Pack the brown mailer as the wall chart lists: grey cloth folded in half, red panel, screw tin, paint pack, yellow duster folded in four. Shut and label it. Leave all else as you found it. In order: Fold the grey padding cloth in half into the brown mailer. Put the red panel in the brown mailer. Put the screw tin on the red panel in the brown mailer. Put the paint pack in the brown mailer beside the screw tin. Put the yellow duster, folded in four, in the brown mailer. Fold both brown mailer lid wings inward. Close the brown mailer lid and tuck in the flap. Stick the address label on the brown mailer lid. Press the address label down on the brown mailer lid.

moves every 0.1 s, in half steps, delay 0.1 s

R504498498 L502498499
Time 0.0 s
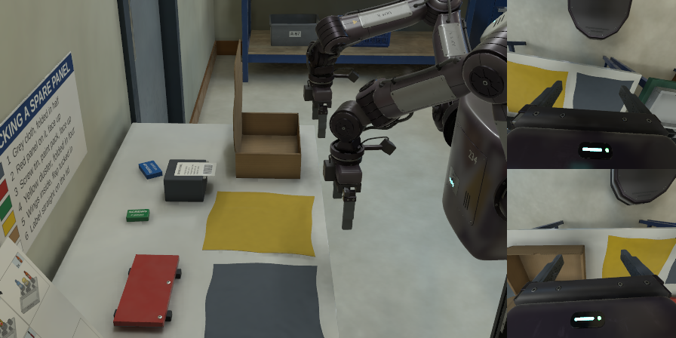C530 R542689625500600500503500400110e616602623 L544687515500600500503500400110e589583456

R502494499 L502494499
R502484499e496486500 L503486496e497488504
R503470496e496472500 L503472496e496472502
R503460496e496462500 L503460496e496462502
R504450498e496458497 L504452498e501460502
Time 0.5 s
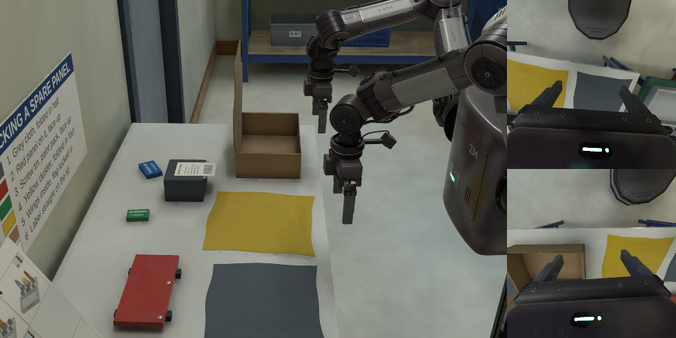C530 R542684624500600500503500400110e616598623 L544683515500600500503500400110e589579456

R502450499e496458497 L502452499e501460502
R501458497e496460500 L502456499e497462504
R503458496e496460500 L501458497e497460504
R504456498e496460500 L501458497e497460504
R504458498e496460500 L504460498e497462504
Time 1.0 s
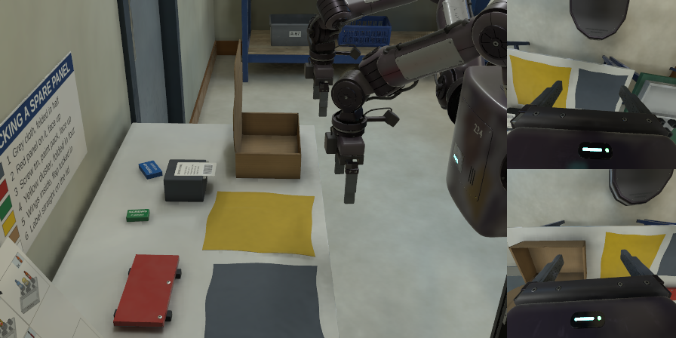C530 R542672625500600500503500400110e617587622 L543670515500600500503500400110e590568456

R504460498e496462500 L504460498e497462504
R503462496e494462501 L504462498e497462504
R501460497e494462501 L501460497e495462504
R502458499e496460500 L501460497e497462504
R504460498e496460500 L503460496e497462504
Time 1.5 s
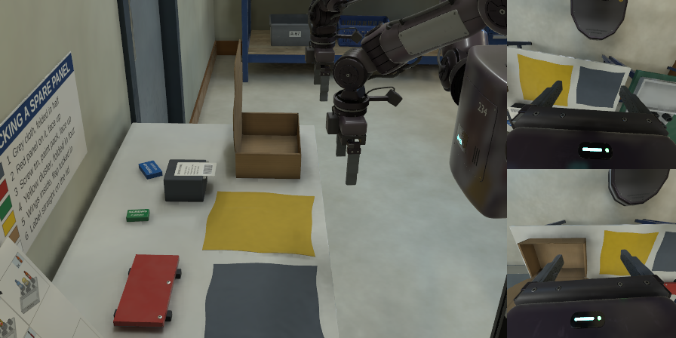C530 R542661625500600500503500400110e617576622 L543659515500600500503500400110e590557456

R503464496e495462503 L504464498e495462504
R503472496e494466505 L504472498e490466507
R504484498 Le492482506
R502496499
L501498497
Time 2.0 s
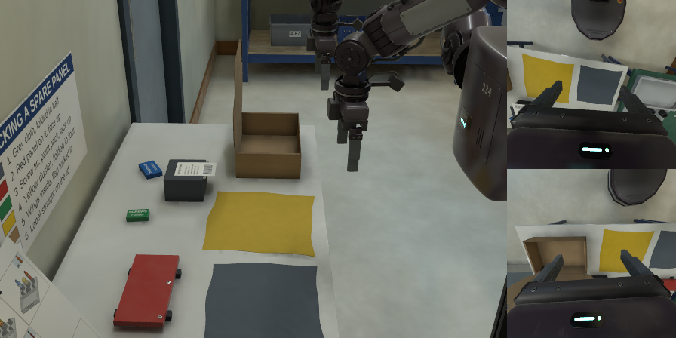C530 R542654625500600500503500400110e616567623 L544653515500600500503500400110e589548457

hold
hold
L501506488500472500484
R504496498 L496516478500442500460e460520473
L489524468501422502460e450526462
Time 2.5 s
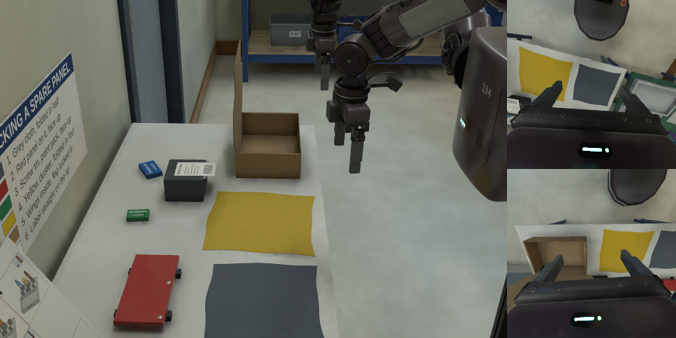C530 R543654625500600500503500400110e616567623 L543653514500600500518500402110e588548456

L486528462501410502460e457526465
L486530462502404499460e463526469
L489528463502402499460
L489528463500400500462
L489530463500402500500
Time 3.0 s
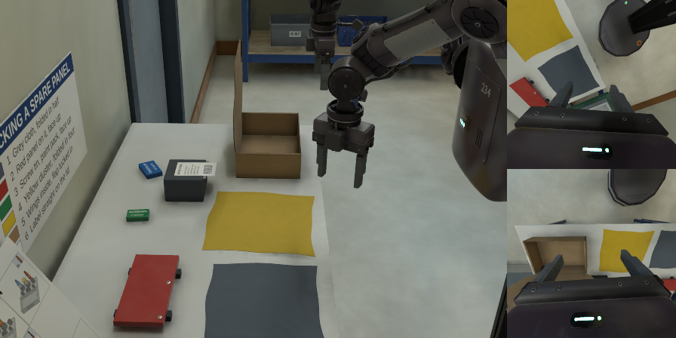C530 R542654625500600500503500400110e616567623 L538662503500600501592500461062e575557443

L488530461500402500500
L487530460500402500500
L486528462500402500500e479530475
L487528464500402500500
L489528463498402501500
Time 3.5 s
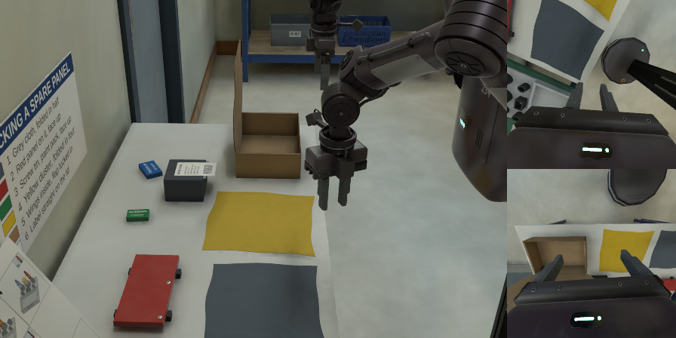C530 R542654624500600500503500400110e616567623 L535670494500600501590499543032e569564435

L488530461498402501500
L488530461500402500500e484534472
L488530461500402500500e487532473
L486528462500402500500e487534473
L487528464501402502500e489536472
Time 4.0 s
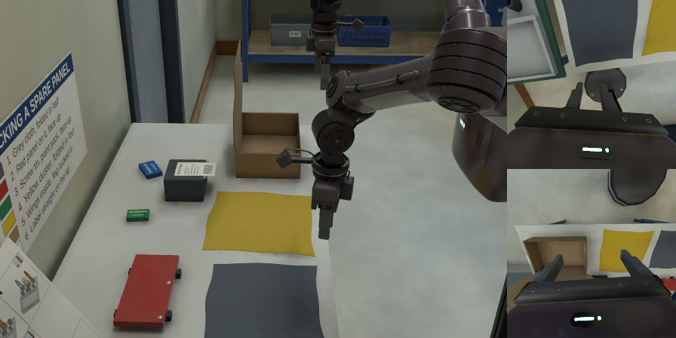C530 R542654625500600500503500400110e617567623 L530679484500600500517500598032e565574427

L489530463500402500500e491536471
L489530463500402500500e492536475
L486528462500402500500e493536477
L486528462500402500500e495536476
L488530461500402500500e496536478
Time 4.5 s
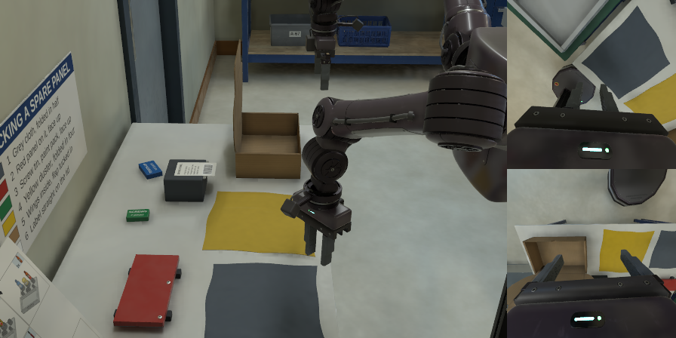C530 R542654625500600500503500400110e617567623 L526687474500600500430500572032e563583418

L489530463500404500500e498536477
L490524469500416500500e498532481
L493518477500436500500e498522487
L497510484500460500500
L500506491500478500500
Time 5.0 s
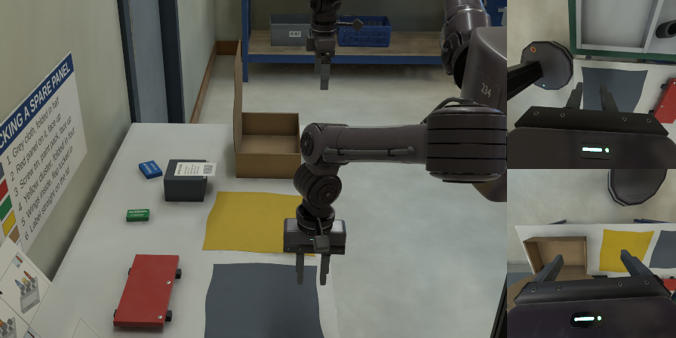C530 R542654624500600500503500400110e617567623 L523694466500600500400500504032e563592412

hold
hold
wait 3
L505498496
hold
hold
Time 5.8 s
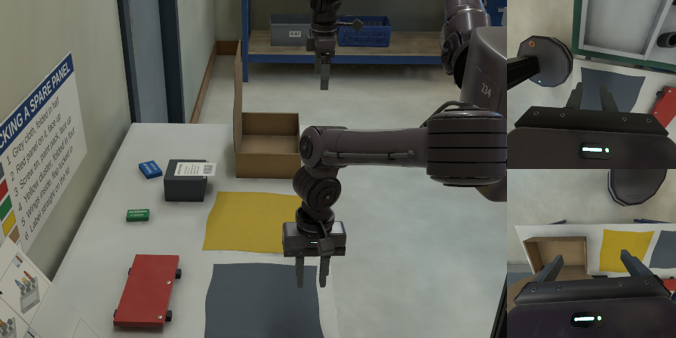C530 R542654625500600500503500400110e617567623 L523695466500600500400500498032e563593411

hold
L502498499
R504502498
R504506500496502502500
R505510502493502503500
R506514504491502504500e507526519
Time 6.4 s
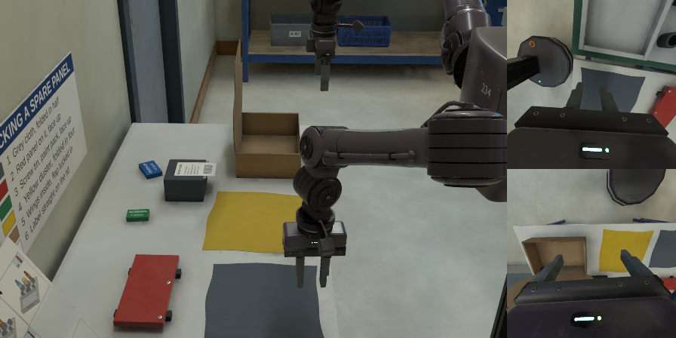C530 R543655625499600497502497400110e618568624 L523695466500600500400500498032e563593411

R507522501490502503500e506534526
R506528499487504504500e507540528
R505534496485502505500e509546529
R504540489482500504500e506554530
R501546479480500505500e502562532
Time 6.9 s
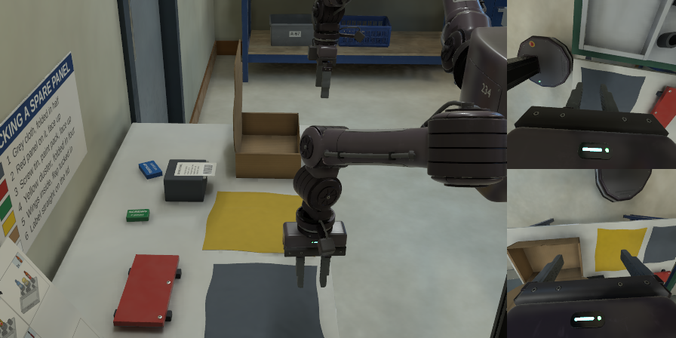C530 R543663625495599485501485401110e621577630 L523695466500600500400500498032e563593411

R497552470478498506500e500570531
R493558459478496504500e492580530
R487560446478492504500e482586527
R482560431478488504500e476588523
R478558417476484505500e466590517
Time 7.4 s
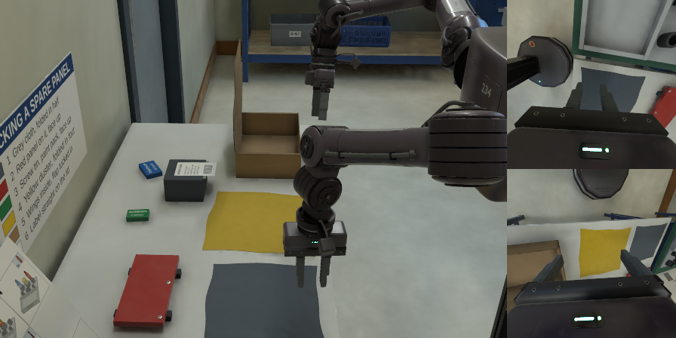C530 R540679614492593464507464407110e620597638 L523695466500600500400500498032e563593411

R475554403478480504500e451590508
R473548389480476505500e442586499
R472542378481472507500e432578493
R473534371484468508500e422570482
R473522366488464508500e411558472
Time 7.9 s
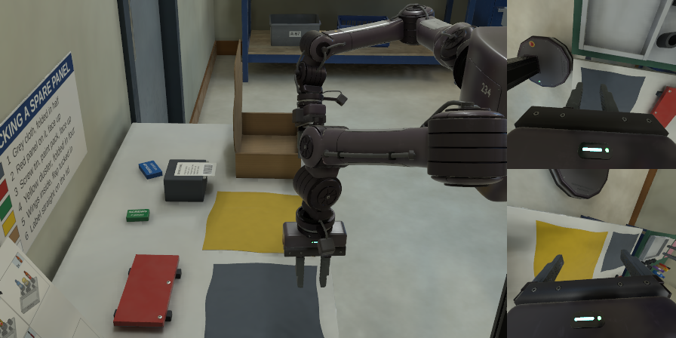C530 R532693585499583445529447420110e607620640 L523695466500600500400500498032e563593411

R481518365493462508500e407548463
R484510366496460511500e405536455
R491504371499458512500e403522447
R497500379503456514500e402506441
R500498391508456516500e406494434
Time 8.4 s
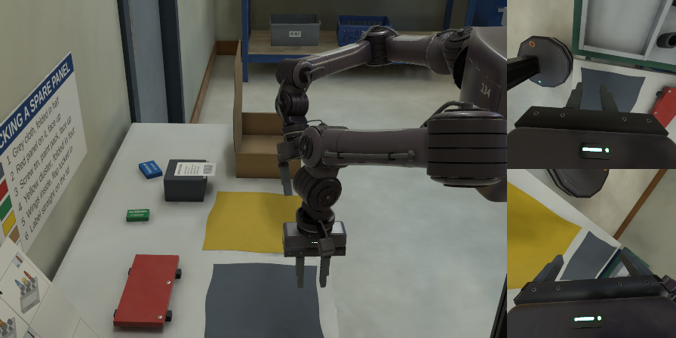C530 R526697545515582444565449443110e577631626 L523695466500600500400500498032e563593411

R504496403512456516500e412484429
R506496415515458517500e420472427
R504498429516460519500e429462428
R502498444519462520500e437458426
R500496458520464519500e446456426
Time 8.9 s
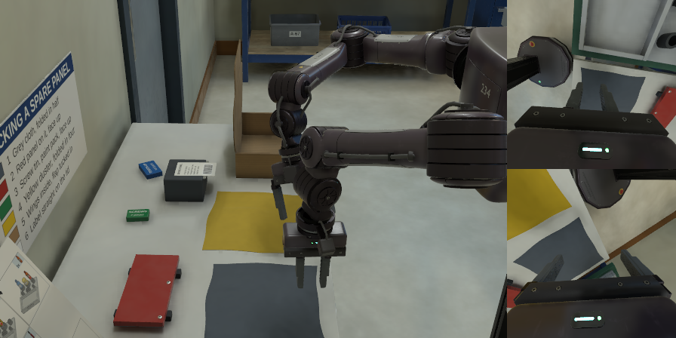C530 R526697524519591462588467466110e559625611 L523695465500600500400500498032e563593411

R496496469520466519500e457450430
R494498478520470519500e467452436
R493496486520474519500e475456443
R491494491519478517500e481458447
R488494494517480516500e485466452
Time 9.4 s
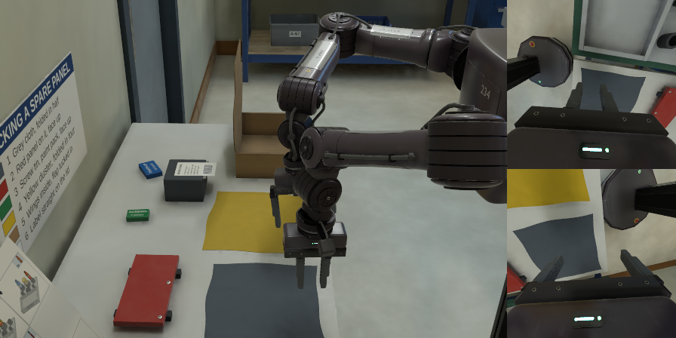C530 R524696517510599486599488490110e548612593 L523695465500600500400500498032e563593411

R488496499515484513500e490470456
R489494501512488510500e493476463
R492494502509490509500e496484473
R496496502505494506500e498488481
R501496502504496503500
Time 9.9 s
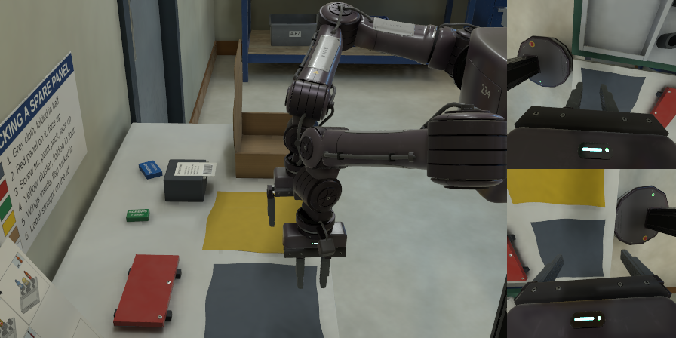C530 R521695517500600499600500502110e546603583 L523695465500600500400500498032e563593411

L503498501
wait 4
R504498503
hold
hold
hold
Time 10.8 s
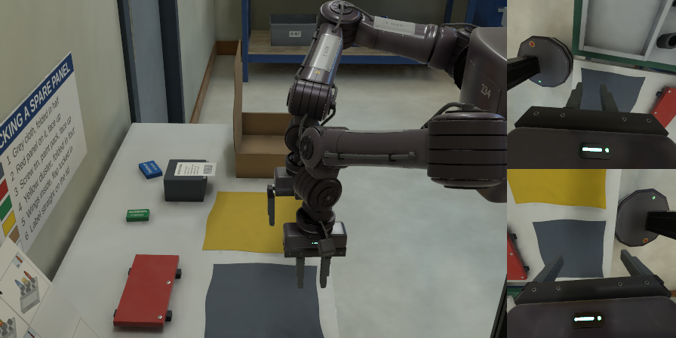C530 R521695517500600500600500503110e546603582 L523695465500600500400500498032e563593411

B504500497
B514500489
R501500502 B524500481
B530500477
B528500479
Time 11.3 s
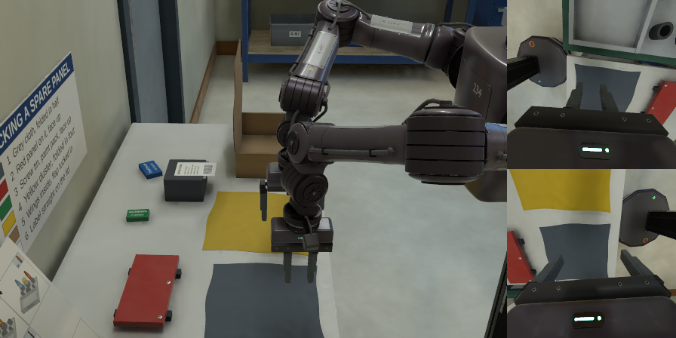C530 R515695521500600500600500499110e543603585 L514694469500600500400500502032e555593414

B520500486
B508500494
hold
hold
hold
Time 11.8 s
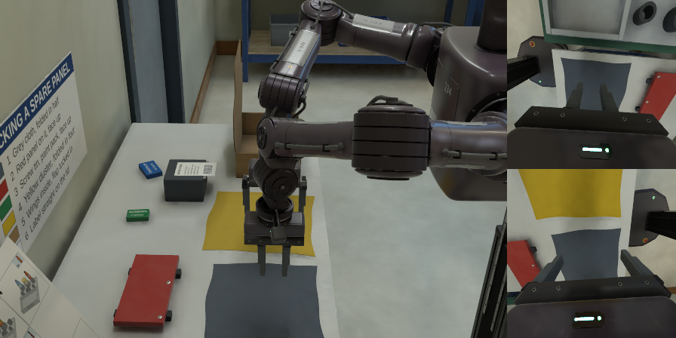C530 R508695526500600500600500496110e537603590 L506694474500600500400500505032e542593417

hold
hold
L498500501500498500500
hold
L507496501
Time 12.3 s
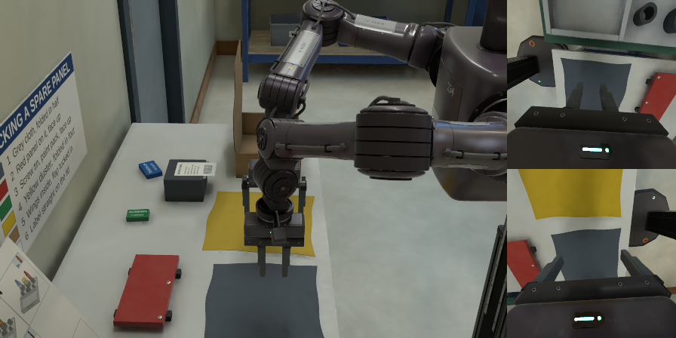C530 R507695526500600500600500496110e538603589 L505695474500600500400500504032e542593417

hold
R501504502500500500460 L503504501
R496522502500500500460e497500488 L498522501
R496542502500500500460e495504485 L496540502
R496556500e492520484 L496556502
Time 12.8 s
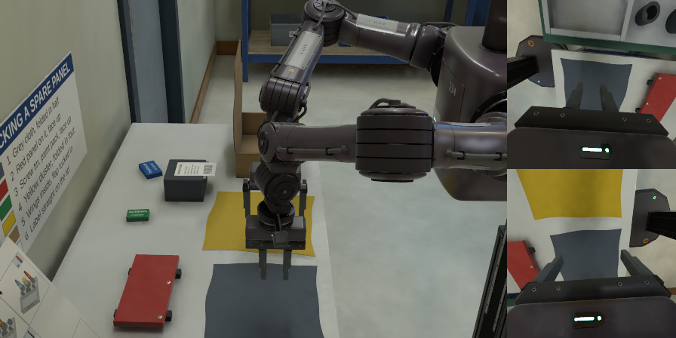C530 R507700526500600500600500496110e537603587 L505700474500600500400500504032e540595418

R494566501e491532486 L496566500
R495568503498498501460e492536484 L496570502500498500500
R495568503499498503460 L495568503
R495568503501500502460 L495568503
R494568501 L494568501
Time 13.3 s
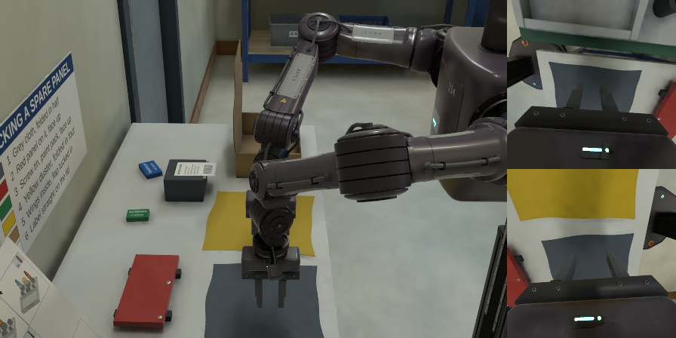C530 R505717526500600500600500496050e535611584 L503717474500600500400500504032e537604421

R494566501 L496568502e488556512
R495560503 L496562502
R498548501498498501500 L498550501
R501536502 L501534502
R501520502 L503518501
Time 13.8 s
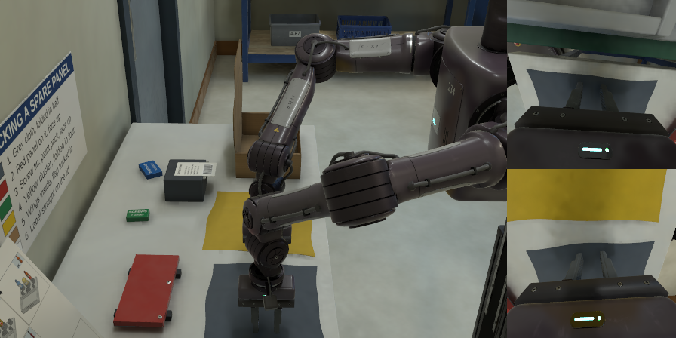C530 R503734526500600500600500497032e534621580 L502734474500600500400500504032e534616425

R503508501 L503508501
hold
hold
R503504501500500500490 L502504499500498500490
R503504501500500500490 L502504499500498500490
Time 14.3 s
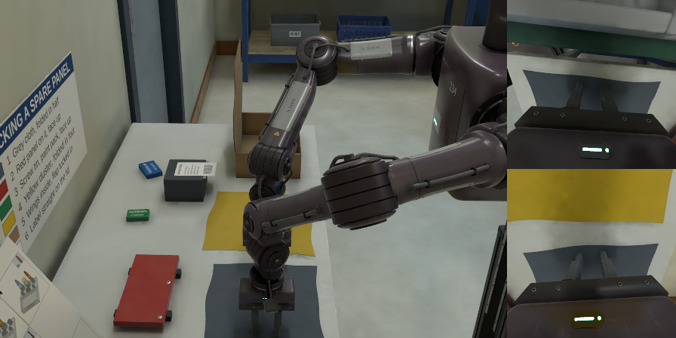C530 R503735526500600500600500497032e535623579 L502735474500600500400500503032e534618426

R503504501500500500490 L503504501500500500490
hold
L502504499500500500490
R501504502500500500490 L502504499500500500490
R501504502500500500490 L502504499500500500490
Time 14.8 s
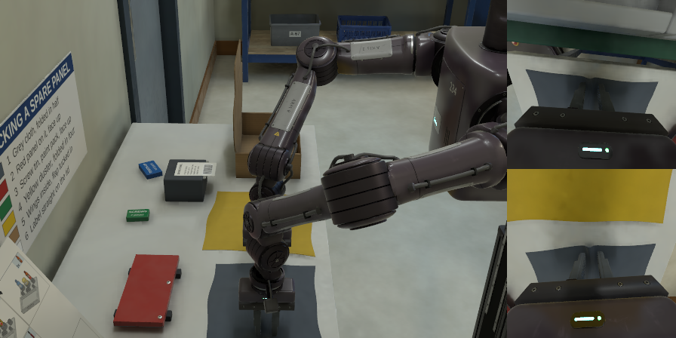C530 R503735526500600500600500497022e534623579 L502735474500600500400500503023e534618426

R501504502500500500490 L502504499500500500490
L502504499500500500492
R503504501500500500493 L504504500500500500493
R503504501500500500494
hold
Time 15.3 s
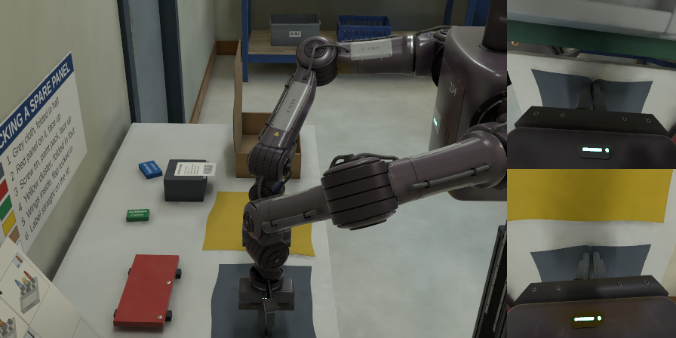C530 R503735526500600500600500497004e534623578 L502735474499600500400499503005e534618426

hold
hold
L504504498
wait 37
R504484503 L504484500
R504464503 L504464500
R502442504499502503495 L503442501500500500495
R504430505e502454517 L504428503499500503500
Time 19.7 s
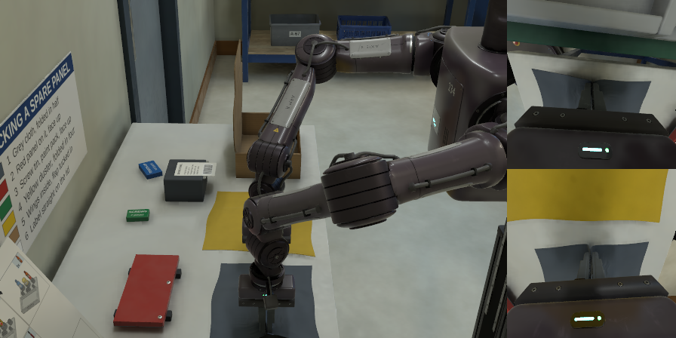C530 R503732526500600500600500497003e535621580 L502732474500600500400500503004e534616425

R503424514500500504500 L503422514500500504500
R502422523502500508500 L502422523500500509500e504456500
R501420535502500513500 L501422535500500513500
R500418547500500518500 L499418547500500518500
R502418555501500520500 L498416552501502520500
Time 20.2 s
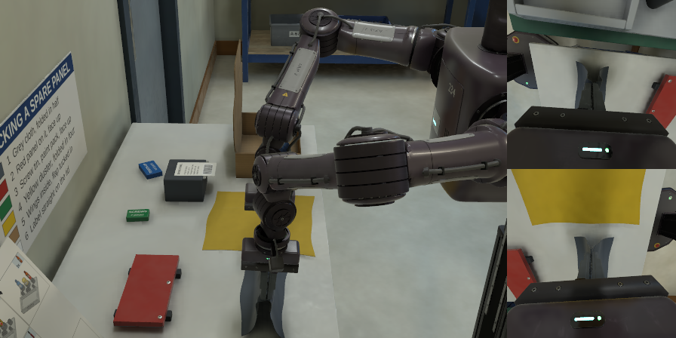C530 R503711531493600501600507497002e537608590 L502711479493600501400493503002e536604422

R501416557502502521500e538448559 L500416555499502521500
R500416555502502521500 L500416555499500521500
R501418553501500520500 L499418554502500521500
R502430546500500518500 L500430547501500520500e501462529
R500444538501502515500 L501444535500500513500e501466529
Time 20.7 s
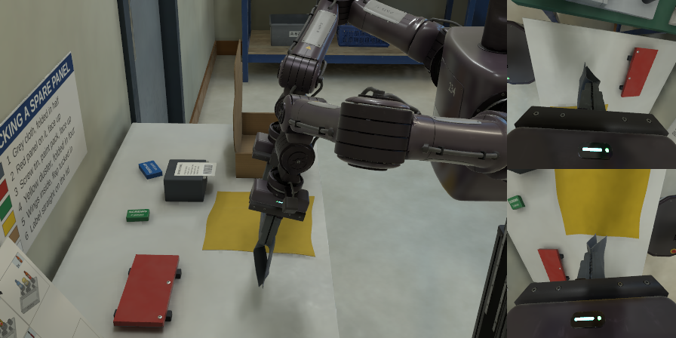C530 R503688546473596501596527496002e549594608 L501688494473596501404473504002e537593427

R500464522502500508500 L500464522500500509500
R500482509502500504500 L500482509
R501494502 L500494500
hold
hold
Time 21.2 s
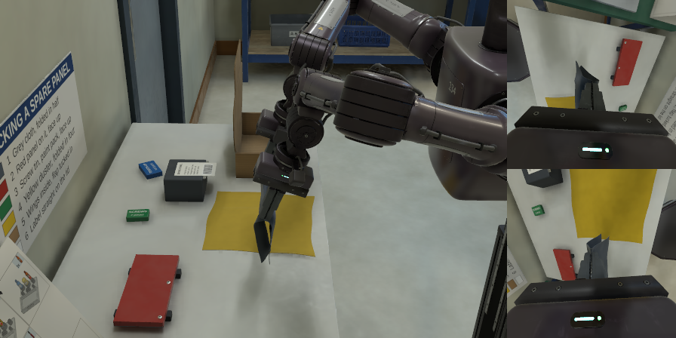C530 R503679552466594501594534496002e556591614 L501679500466594501406466504002e537588431

R504498498
hold
hold
L502500499
R501498497
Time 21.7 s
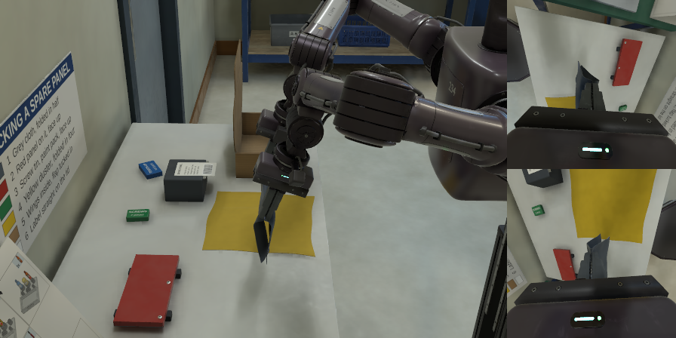C530 R503679552466594501594534496002e556591614 L501679500466594501406466504002e537588431

hold
hold
hold
hold
hold
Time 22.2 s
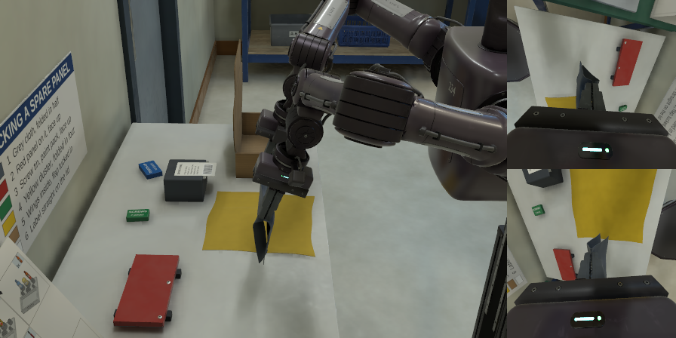C530 R503679552466594501594534496002e555591614 L501679500466594501406466504002e537588431

hold
B500496500
B500490500
B500484500
B500478500
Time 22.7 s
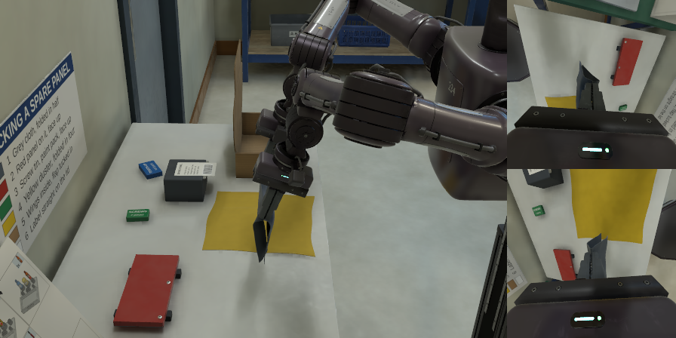C530 R503679553466594502594534496002e555591618 L501679502466594502406466503002e537588435

R503500505 B500471500
B500465500
B500461500
B499457500
B499452500
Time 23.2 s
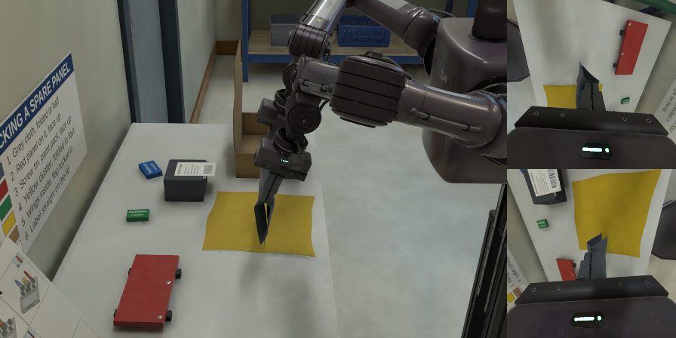C530 R504679572466594502594534496002e557591638 L502679521466594501406466504002e538588455

B500447500
B500444500
B500442499
B500440499
B500438500
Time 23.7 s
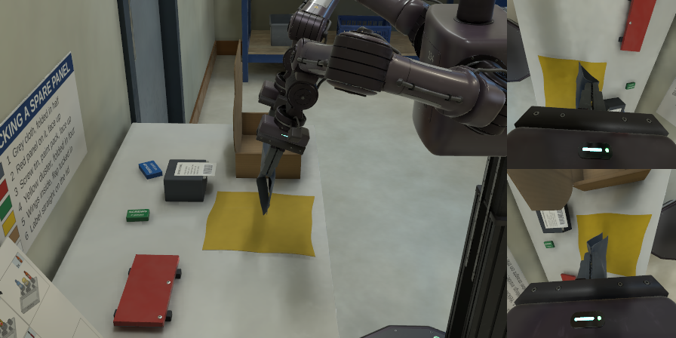C530 R505679600466594502594534496002e558591662 L503679548466594501406466504002e539588480

B499436500
B499436500
B500437500
B500438500
B499438500
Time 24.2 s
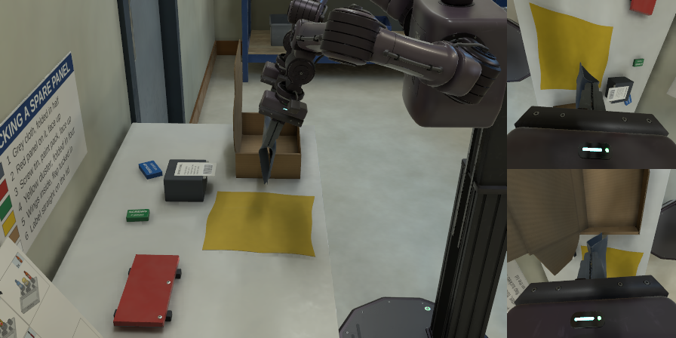C530 R507679635466594501594534496002e560591698 L505679584466594501406466504002e541588515

B499441500
B500444500
R503498496501500502500 B500447500
B500451500
B500455500
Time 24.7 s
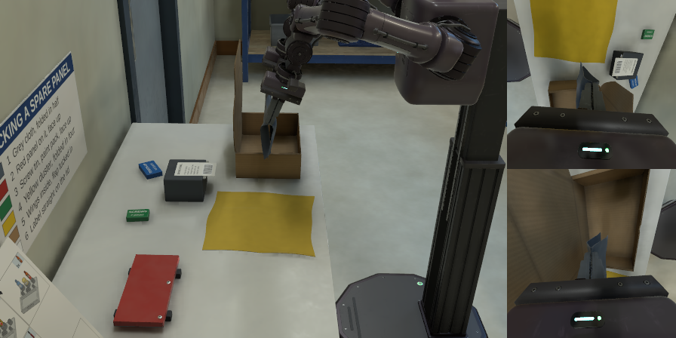C530 R509679668466594501594534496002e561591730 L507679616466594501406466504002e543588547

B500460500
B499465500
B499471500
B500477500
B500483500
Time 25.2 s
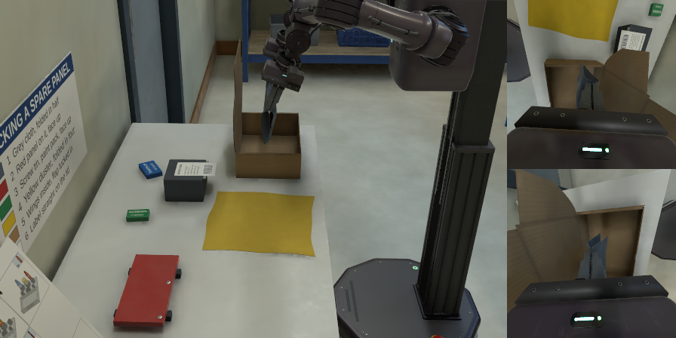C530 R510679689466594501594534496002e562591751 L508679638466594501406466504002e544588568

B500489500
B500495500
hold
hold
hold
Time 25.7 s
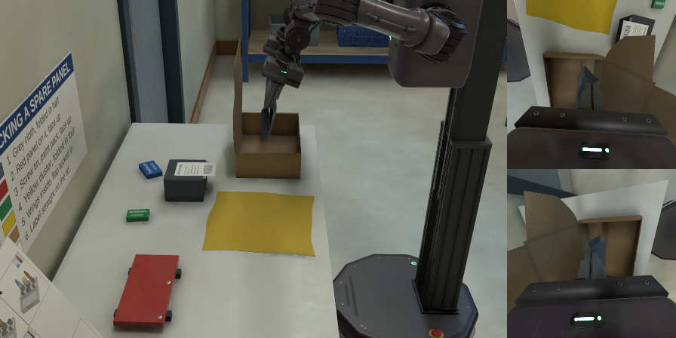C530 R510679694466594502594534496002e563591756 L508679643466594501406466504002e544588574

hold
hold
hold
hold
hold
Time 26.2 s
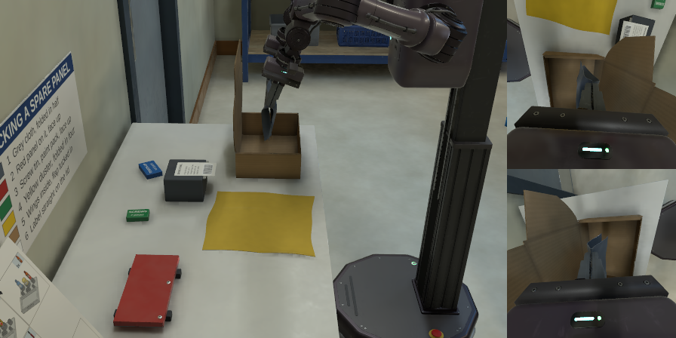C530 R510679694466594502594534496002e563591757 L508679643466594501406466504002e544588574

hold
hold
hold
R479516503500500509500 L479516503500500509500
R456536510502500517500 L454536507500500518500
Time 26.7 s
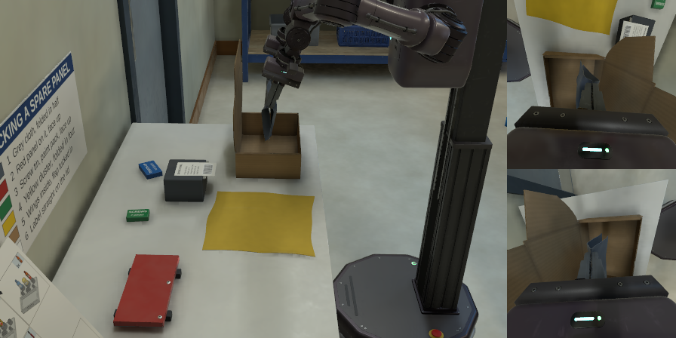C530 R509681694463593502593537496002e562592757 L506681643464593501407464504002e544589575

R448554512501500520500 L444554509502502521500
R449566509501500520500 L446566508502502519500
R459574507501500515500e479540488 L460574504501500515500e482544522
R472574502500500509500e479538484 L473576500501500511500e484544521
R486572498e479540484 L486574498e486546518
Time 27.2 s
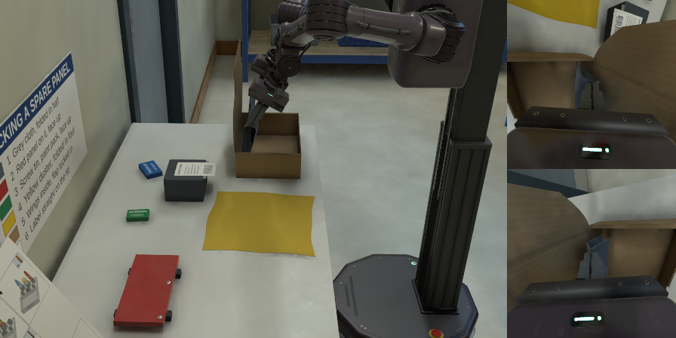C530 R496697697451587503587549496002e559600756 L494697645451587502413451504002e539598580

R495572498500500500500e481538483 L496572497501500497500e489544514
R511566499499500489500 L513566498501500488500
R528560498498500479500 L528560498499500480500
R543554497499500471500 L541554498498500472500
R552548497500500467500 L550548498499500465500
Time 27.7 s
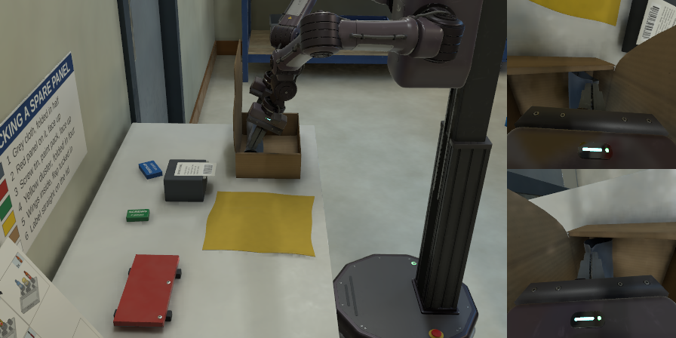C530 R500718697464593502593537496002e553611751 L497718645463593501407463504002e537610584

R552544497500500467500 L552544497499500465500
R552542497498500468500 L553542494499500470500e497524512
R550536498499500474500 L551536495500500473500e498520510
R548530499500500478500 L547530497500500478500
R546526498499500480500e489512483 L546528498499500480500
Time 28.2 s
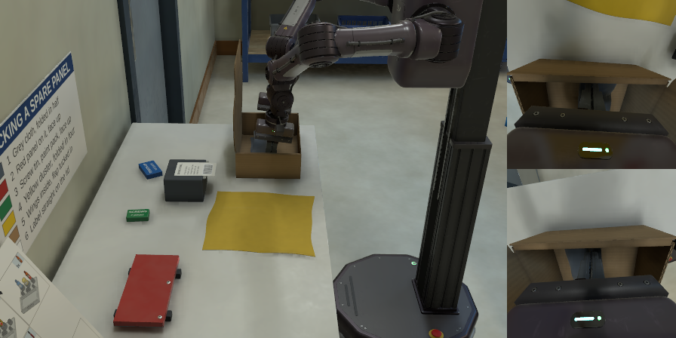C530 R512728696488599501599512496002e552615748 L510728644488599501401488504002e536615585

R543524497499500485500 L541524498499500485500
R530516499499500489500 L532516498499500489500
R520508499501500493520 L521508498499500494520
R509502500
R504500498 L504502498
